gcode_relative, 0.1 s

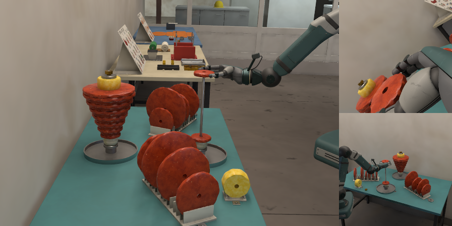R 469 430 339, 17 98 -4, 99 -17 -2, 69, tips 15 3 125, 22 88 125, 4 86 126. Base. Camera -697 1335 665, 80 -51 -31, -53 -85 2

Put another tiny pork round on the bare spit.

G91 G1 X0.0 Y0.1 Z-4.8 A0.0 B0.0 C0.0 S54.3
